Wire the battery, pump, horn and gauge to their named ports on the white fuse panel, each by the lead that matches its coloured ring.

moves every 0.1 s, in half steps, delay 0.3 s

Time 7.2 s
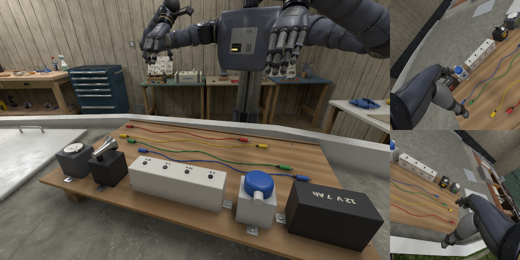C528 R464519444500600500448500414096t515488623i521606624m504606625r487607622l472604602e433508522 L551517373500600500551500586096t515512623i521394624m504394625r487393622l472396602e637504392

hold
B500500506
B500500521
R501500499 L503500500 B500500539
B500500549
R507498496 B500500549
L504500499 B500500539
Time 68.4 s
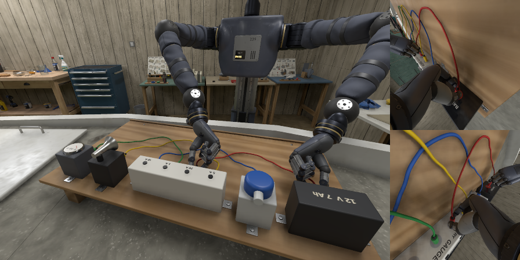C528 R498583350457551425588542478003t516533625i516558626m506545563r490543556l478542551e472496445 L569583328491551414584458466003t516467625i516443626m507455563r490457556l478458551e640496398

Rt501523491i504477490 Lt502475491i505525489
Rt501525490i503474488 L499502490t502472489i506527487
Rt502527488i501471485m500501500 Lt502470487i506530485
Ri503471486
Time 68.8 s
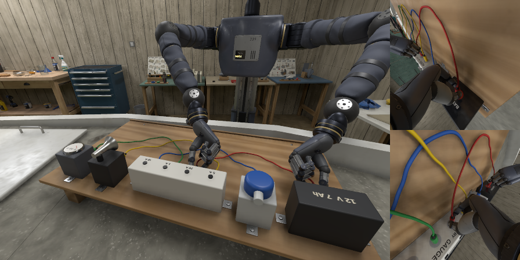C528 R498583350457550425588542478002t516534624i521557626m506545563r490543556l478542551e471497445 L569583328491551414584458466003t517467625i516443626m507455563r490457556l478458551e640495398

R495502491t504529487i504470484 Lt502468486i507532484
R491502487t505531486i506468483 L499502490t502466484i507534481
R486502478i506467482 L501504489
R485502474t504531485 L499506487i507535481
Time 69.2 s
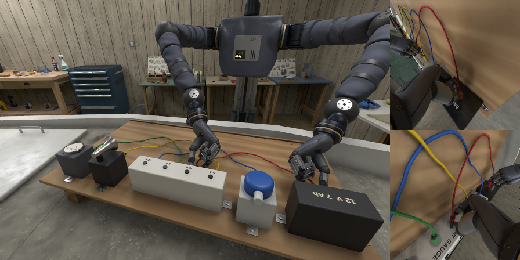C528 R498583350457551425588542478002t515535624i517558626m506545563r490543556l478542551e471497445 L569583328491551414584458466002t517466625i516443626m507455563r490457556l478458551e639496397

R482500471
R482500473 L498506486
R484500479 L495506483
R487504485 L494504478
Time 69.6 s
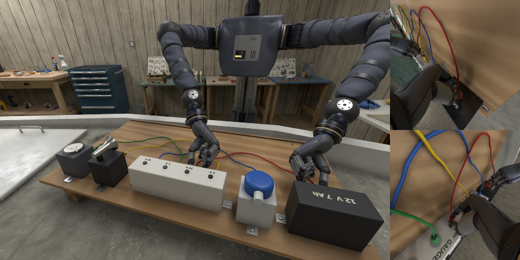C528 R497583349458551425588542479001t519535623i516558626m506545563r490543556l478542551e474497444 L569583328490550414584458466002t516466624i516443626m507455563r490457556l478458551e639496397

R492504491 L493500471
R493504493e484514509 L493498471
Re487516506 L495498470
hold
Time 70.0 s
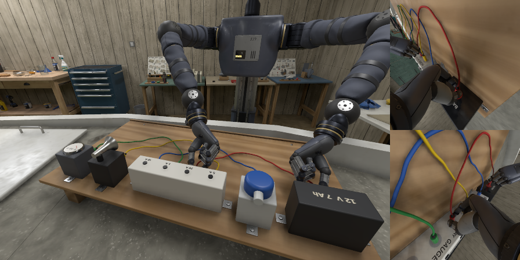C528 R498583349457550425588542478001t519535623i516558626m506545563r490543556l478542551e473497444 L569584327490551415584458466002t517466624i516443626m507455563r490457556l478458551e638496397

hold
R492506491 L496504477
R495506491 L499502477
hold
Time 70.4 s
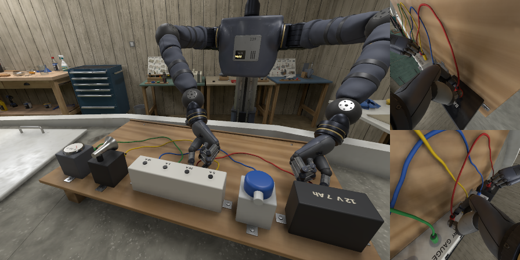C528 R498583349457550425588542478001t519535623i516558626m506545563r490543556l478542551e471499445 L569583326490551415584458466001t518466624i516443626m507455563r490457556l478458551e637495397

hold
R492504491
R492502491
R489502488 L496502477
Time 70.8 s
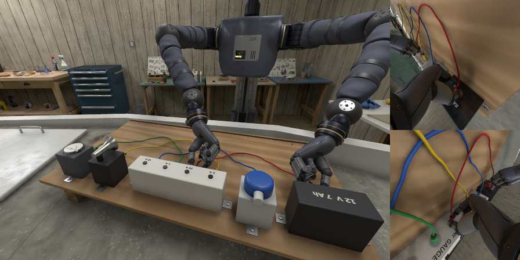C528 R498583349457550425588542478001t519535623i516558626m506545563r490543556l478542551e471499445 L569583326490551415584458466001t518466624i516443626m507455563r490457556l478458551e637495397

R488504484 L494504476
R484504476e506504498 L496504474
R482504471e513500494 L495506473
R478506466e519496491 L495506470
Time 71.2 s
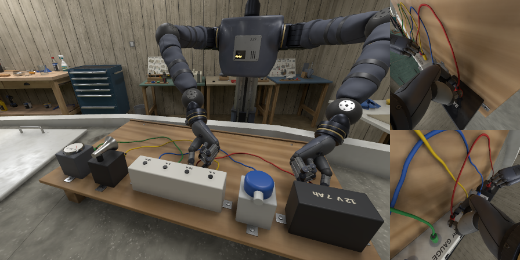C528 R497583349457551425588542479001t519535623i516558626m506545563r490543556l478542551e472499445 L569583326490551415584458466001t518466624i516443626m507455563r490457556l478458551e636495397

R477504462 L493508468
R475504463 L493508468
hold
hold
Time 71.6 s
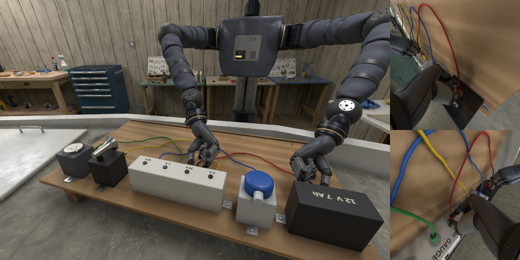C528 R497583348458551425588542479001t521536623i516558626m506545563r490543556l478542551e473499444 L569583326490551414584459466001t518466624i516443626m507455563r490457556l478458551e636496397

R489506488 L498504483
R497502500e458524522 L503500497
R500500506 L502500506
R502498511 L504498510
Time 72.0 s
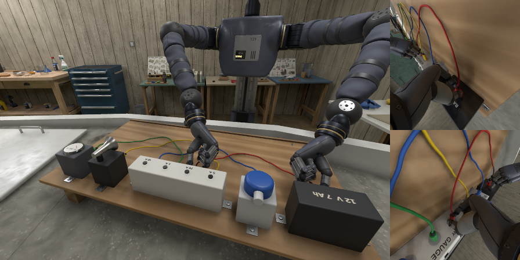C528 R497582347458551425588542479001t521536623i516558626m506545563r490543556l478542551e474499444 L569583326490551414584458466001t518465624i516443626m507455563r490457556l478458551e636496397

R504496510 L504496510
Lt502469486i506533483
Lt503466484i507536480
hold
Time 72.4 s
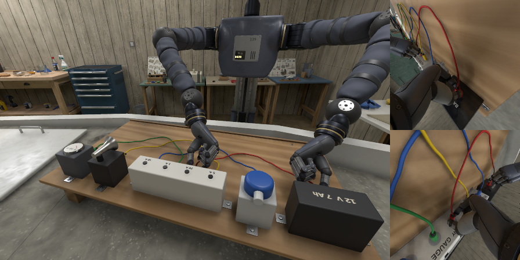C528 R497583347457550425588542478001t520536623i516558626m506545563r490543556l478542551e468501447 L569583326491551414584458466002t517466624i516443626m507455563r490457556l478458551e640495397

R502498509t500523491i505473488 Lt503474489i505528487
R501498507t500508498i502491497 L501498507t501491497i502510497
R500498503t500499500i500501500 L501500504t500501500i500499500
Rt500498500i500502500 L501500501t500502500i500498500
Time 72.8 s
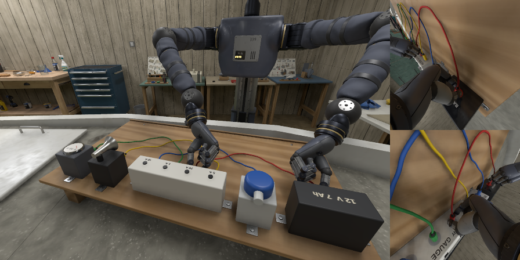C528 R497583347457550425588542478001t520536623i516558626m506545563r490543556l478542551e468501447 L569583326491551414584458466002t517466624i516443626m507455563r490457556l478458551e640495397

R500496503t500497499i499503499 L501498501t500503500i499497500
R504484510t500497499i499503499 L504484510t500504500i499497500
R506468522t497489500i499513499m500498503r500498503l500500503 L509468522t499510500i499488499m500502503r500502503l500502504
R500448540t496481501i499519500m500499504r500499503l500499503 L522446534t499517500i500481498m500503505l500501503
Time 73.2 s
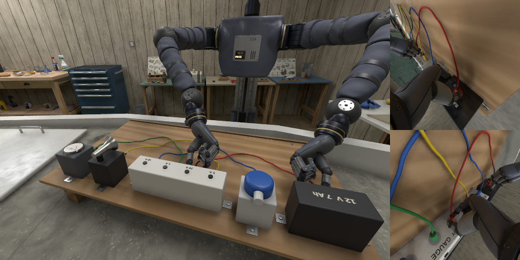C528 R497582348457550425588543478005t520533624i516561626m506545563r490543556l478542551e469501447 L569583326491550414584458466006t516468625i516440627m507455563r490457556l478458551e639495397

R494434553t496475501i500523500m500500506r500498506l501498506 L534432542t499522500i500476498m500500506r500502507l500502506
R485438556i500517500m500500506r500499503l500499503 L543436537t500519500i500481499m500500506r500500504
R480448550t498490500m500500506 L546450528t500511500m500499506r500500503l500500503e553462533
R476454545t499496500i500503500m500499505r500500502l500500502 L547456523r500500502l501500502e562482536
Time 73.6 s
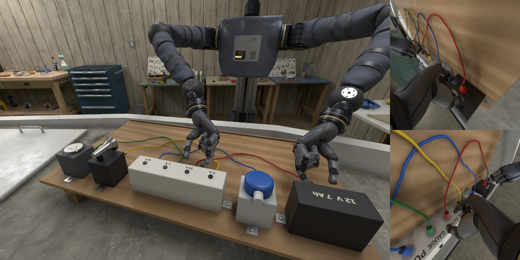C528 R497572355457550425588543478032t517515624i514580626m506544567r490542560l479540554e461494453 L574572333491550414584458466031t515485625i515421625m507457568r490459560l478460555e647485401

R473456548 L551454521e570492542
R470454553 L558452523499500499500r500500502e572498548
R476462545r500500502l500500502 L545462524r500500502l500500501e558502542
R484476530 L527476519m500500501e542512529
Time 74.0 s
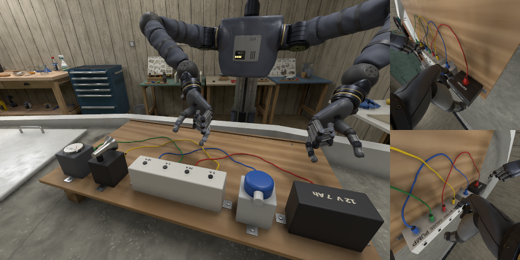C528 R492561366457550425588542478047t515504624i515590625m506543574r490541563l478540557e452486463 L585561339491551414584458466048t515496625i515410625m507456573r490459564l479461558e661480410

R491490511r500500502 L510490505r500501501e519510512
Rr500499501l501499501 Le505504503
R499502496 L500502494
hold
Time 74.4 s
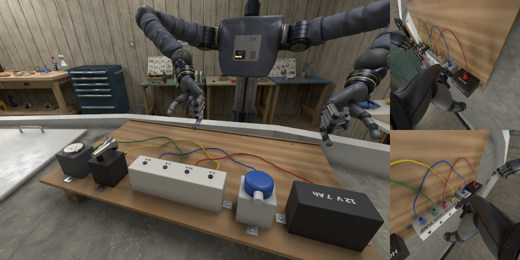C528 R488555374457550425588542478047t515504624i515589626m506543574r490541565l478540559e447481470 L592555343491550414584458467048t515496625i515410625m507456574r490459566l479461559e670481417

hold
hold
hold
hold
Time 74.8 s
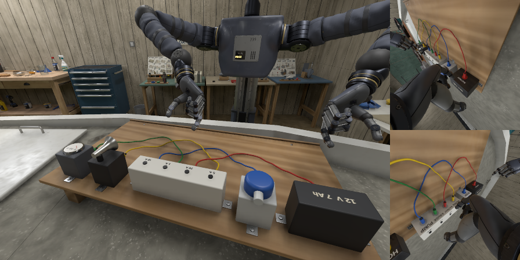C528 R488555373457550425588543478047t515504624i515589626m506543574r490540566l479539560e447481470 L592555342491550414584458466048t515496625i515410625m507456574r490460566l479461559e671482417

L499502499
hold
hold
hold
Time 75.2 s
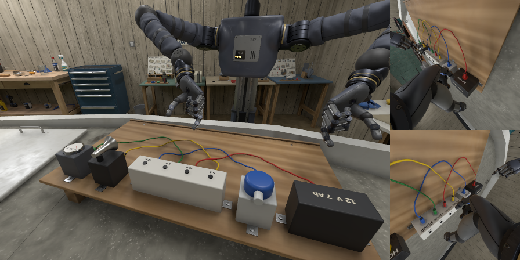C528 R488555373457550425588543478047t515504624i515589626m506543574r490540566l479539560e447481470 L592555342491550414584458467048t515496625i515410625m507456574r490460566l479461559e671482417

hold
hold
hold
hold
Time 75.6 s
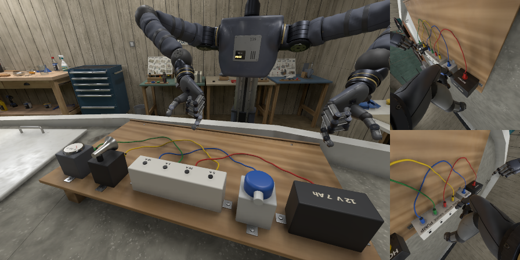C528 R488555373457550425588543478047t515504624i515589626m506543574r490540566l479539560e448481470 L592555342491550414584458467048t515496625i515410625m507456574r490460566l479461559e670482417

hold
hold
hold
hold
hold
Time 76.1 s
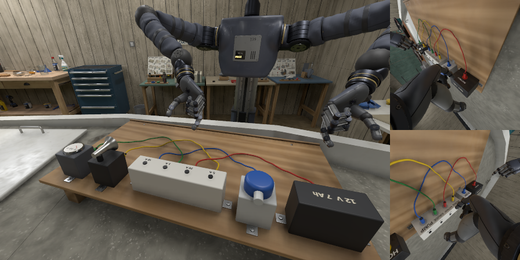C528 R488555373457550425588543478047t515504624i515589626m506543574r490540566l479539560e448481470 L592555342491550414584458467048t515496625i515410625m507456574r490460566l479461559e670482417

hold
hold
hold
hold
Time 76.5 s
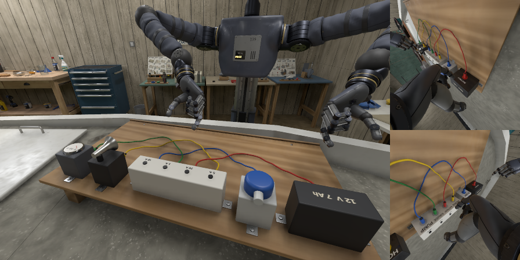C528 R488555373457550425588543478047t515504624i515589626m506543574r490540566l479539560e448481470 L592555342491550414584458467048t515496625i515410625m507456574r490460566l479461559e670482417

done
